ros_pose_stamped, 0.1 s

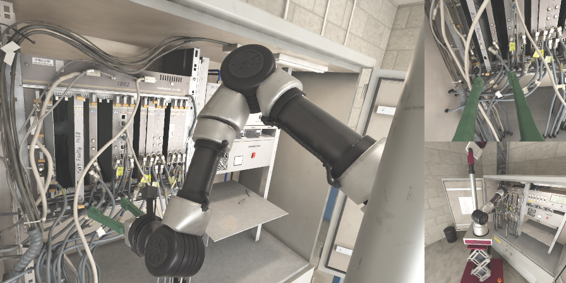R 241 574 1085, 56 81 -18, 82 -57 -1, 60. Camera -212 284 1402, 96 13 -24, 16 -98 12
pose: {position: {x: 0.2408, y: 0.5738, z: 1.0846}, orientation: {x: -0.683, y: -0.353, z: -0.565, w: 0.298}}
gripper: {position: 0.0603}

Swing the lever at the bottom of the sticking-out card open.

pose: {position: {x: 0.2407, y: 0.5594, z: 1.0924}, orientation: {x: -0.683, y: -0.353, z: -0.565, w: 0.298}}
gripper: {position: 0.0643}
